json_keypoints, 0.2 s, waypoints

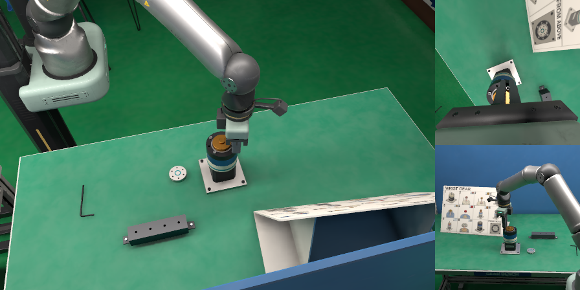R 443 -463 146, 0 0 -100, -28 -96 0, 7. Camera 291 -962 827, 13 60 -79, 97 -23 -2
{"arm": {"points": [443.4, -463.3, 266.4, 447.2, -450.0, 146.5, 439.6, -475.7, 146.4]}}

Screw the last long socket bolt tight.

{"arm": {"points": [439.9, -467.0, 266.4, 448.6, -463.3, 146.3, 430.1, -470.7, 146.4]}}
